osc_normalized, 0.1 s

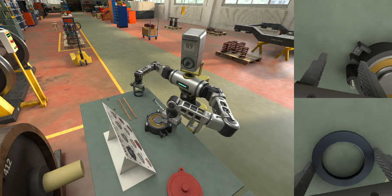R 226 -424 13, 0 0 -100, 28 -96 0, 103. L 405 166 119, 0 0 -100, 11 -99 0, 56. Base. Camera 888 539 774, -51 -64 -58, -78 62 0

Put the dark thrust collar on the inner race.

[0.002, 0.001, 0.077, 0.000, 0.000, 0.000, -0.76, 0.073, 0.153, 0.009, 0.002, 0.004, 0.236, -0.02, 0.000, 0.000, 0.000]
